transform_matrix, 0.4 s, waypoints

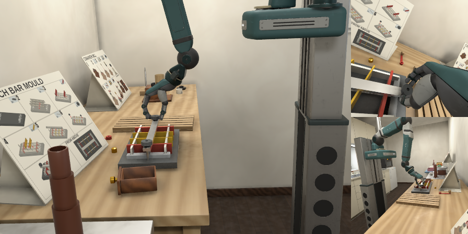R 466 21 82, 6 20 -98, 96 -28 0, 34, tips 15 22 124, 23 71 125, 6 71 125. Base. Camera 183 1248 412, 16 -95 -26, -99 -15 -5
matrix: 0.270 0.961 0.060 0.466 0.940 -0.276 0.198 0.021 0.207 0.003 -0.978 0.082; gripper: 0.034; thumb: 0.015 0.022 0.124; index: 0.023 0.071 0.125; middle: 0.006 0.071 0.125
base: 0.000 0.000 0.000

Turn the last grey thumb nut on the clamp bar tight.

matrix: -0.118 0.993 0.010 0.463 0.990 0.118 -0.072 0.020 -0.073 0.002 -0.997 0.081; gripper: 0.033; thumb: 0.014 0.022 0.124
